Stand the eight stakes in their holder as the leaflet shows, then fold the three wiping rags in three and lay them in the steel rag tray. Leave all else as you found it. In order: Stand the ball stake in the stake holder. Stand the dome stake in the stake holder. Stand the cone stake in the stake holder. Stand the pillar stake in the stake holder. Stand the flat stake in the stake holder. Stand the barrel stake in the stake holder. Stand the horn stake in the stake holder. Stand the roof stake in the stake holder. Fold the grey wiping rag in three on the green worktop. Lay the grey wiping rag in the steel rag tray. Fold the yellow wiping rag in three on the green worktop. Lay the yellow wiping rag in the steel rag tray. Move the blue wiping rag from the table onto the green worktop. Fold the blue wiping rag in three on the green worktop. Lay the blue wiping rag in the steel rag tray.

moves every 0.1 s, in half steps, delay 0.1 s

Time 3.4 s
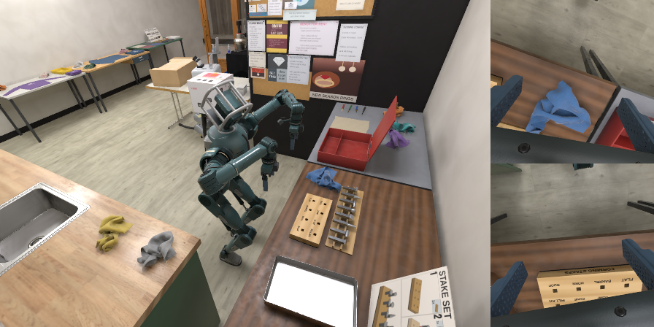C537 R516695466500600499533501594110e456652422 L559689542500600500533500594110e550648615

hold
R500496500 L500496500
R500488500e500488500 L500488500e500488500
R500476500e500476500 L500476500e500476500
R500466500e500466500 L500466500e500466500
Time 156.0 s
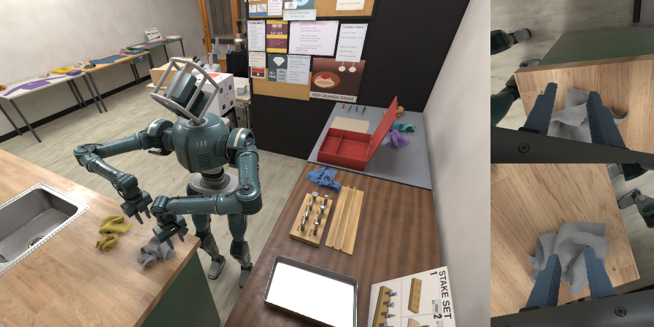C537 R377699415500600499563500578028e315636459 L418700384500600500426500432035e494639385

R519538512500518500500 L462540503500524502500
R519538512500518500500 L461540501499526502500
R519538512500518500500 L461540501498526500500
R519536512500516500500 L461538501498524500500
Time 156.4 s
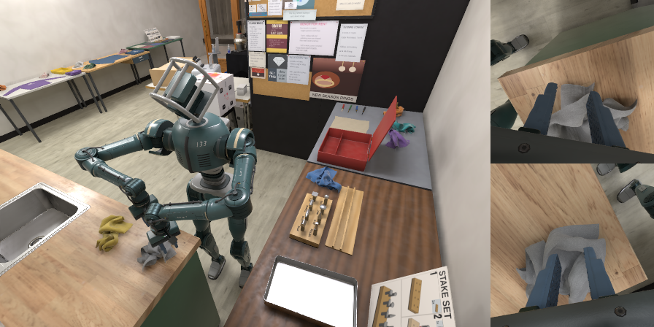C537 R382708418500600500574500567028e317641455 L408710384500600500413500450035e482645385

R517534512500516500500 L466534502500522500500
R515530509500514500500 L469530501500520500500
R514524507500512500500 L473526500500516502500
R512520505500510500500 L480522501500514502500
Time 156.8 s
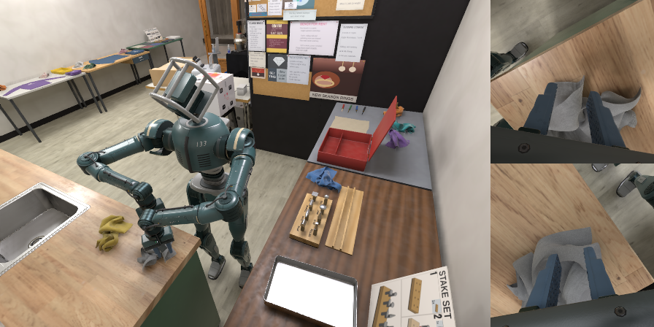C537 R385715421500600500581500558028e319645453 L401717385500600500407500464035e475649386

R508514506500506500500 L486516501498510500500
R503508503500504500500 L490508500498506500500
R502504501 L494504499
hold
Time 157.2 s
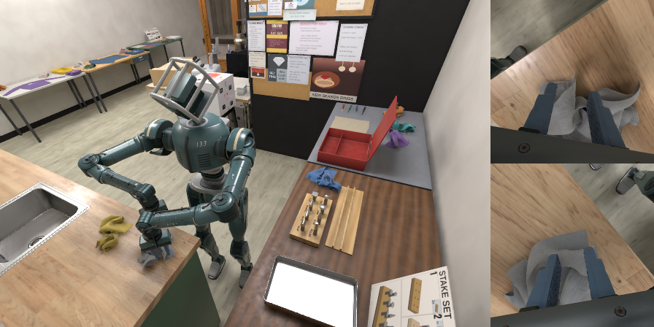C537 R386717421500600500583500555028e319646453 L399719385500600500405500469035e473650387

hold
hold
L500506500
L500514500
L500522500
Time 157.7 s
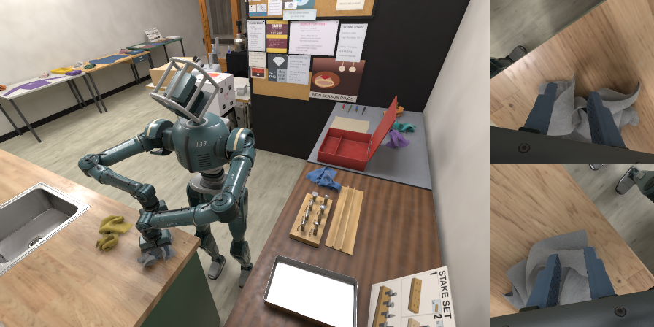C537 R387717421500600500583500555028e319646452 L398720385500600500405500469035e473651387

L500528500e499510502
L500530500e497510503
L500528500e497512503
L500530500e495514503
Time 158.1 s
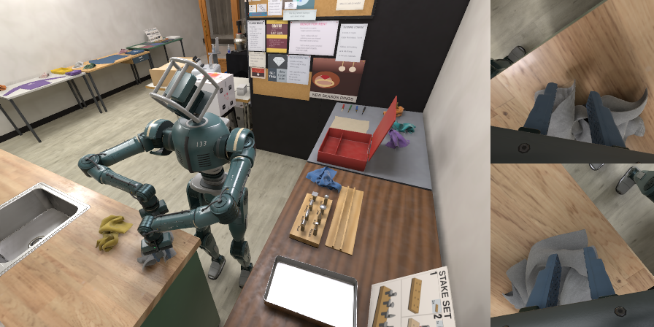C537 R387717421500600500583500555028e319646452 L398726385500600500405500469035e472653388

L500528500
L500520500
L500514500
hold
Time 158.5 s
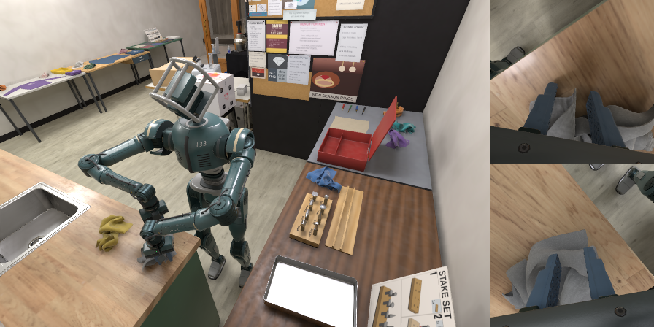C537 R387717421500600500583500555028e319646452 L399732385500600500405500469035e471656388

hold
hold
L500500500500500500464
hold
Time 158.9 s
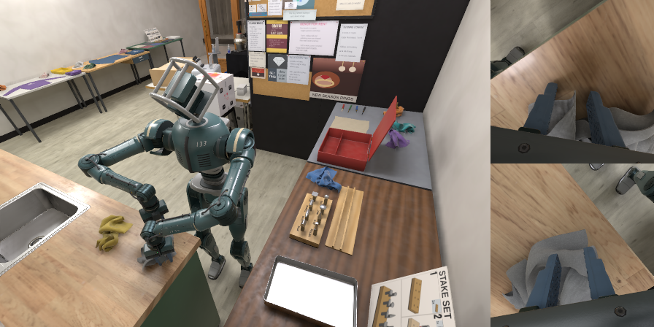C537 R387717421500600500583500555028e319646452 L398733385500600500405500469032e471657388

hold
hold
hold
hold
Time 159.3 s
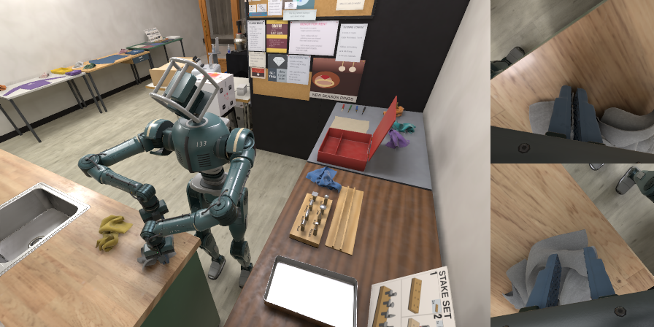C537 R387717421500600500583500555028e319646452 L399733385500600500405500469002e471657388

hold
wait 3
L503496497
L506490492500498500500
L512484489500494500500
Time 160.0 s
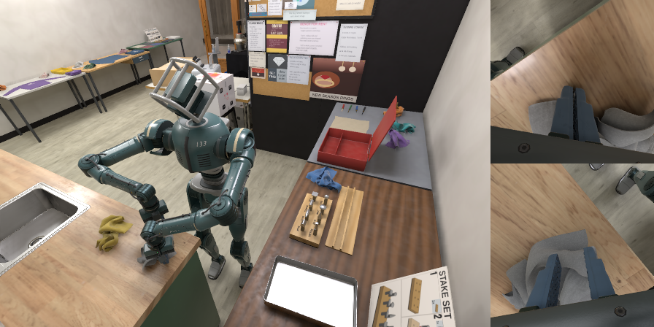C537 R387717421500600500583500555028e319646452 L399732384500600500405500469002e471657388

L515482486500494500500
L515480486500494500500
L515478486500492500500
L517478486500492500500
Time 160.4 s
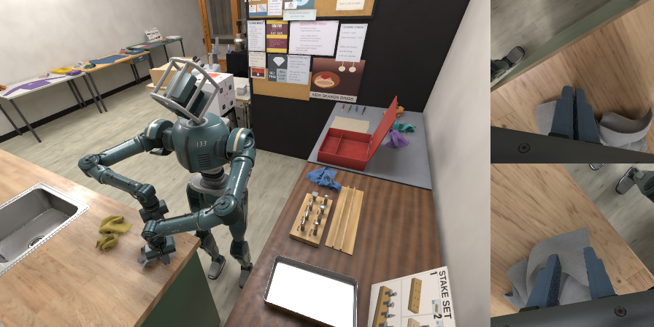C537 R387717421500600500583500555028e319646452 L402728381500600500407500464002e475654387

L517480484502494500500
L515480484502494500500
L513482486500494500500
L510486491
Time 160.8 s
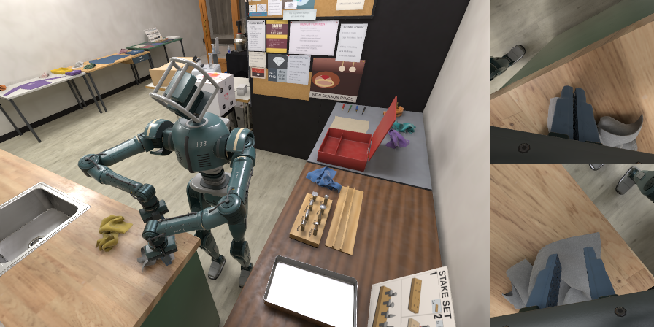C537 R387717421500600500583500555028e319646452 L406723378500600500409500459002e479652386

L507492494500496500500
L503496497
hold
hold
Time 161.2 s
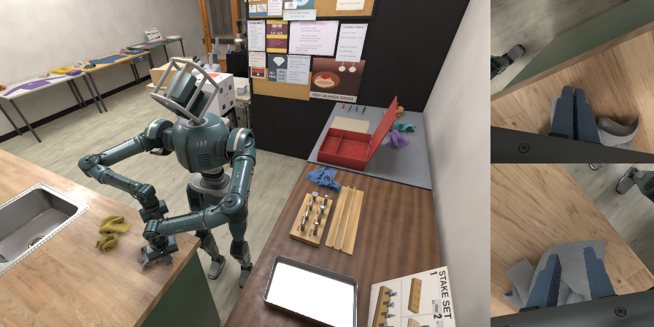C537 R387717421500600500583500555028e319646452 L407721377500600500410500457002e480651386

hold
R504506499500504500500
R510514500500508500500
R518522500500510500500
R522526497500512500500
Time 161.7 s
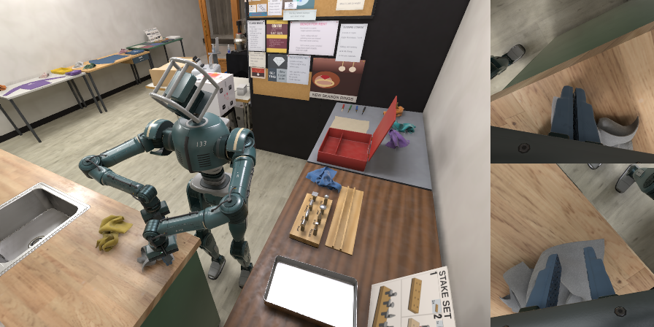C537 R388719421500600500585500552028e320647451 L407722377500600500410500457002e480651386

R522530497500514500500e520514479
R522530499500514500500
R520528499500512500500
R516528498500510500500
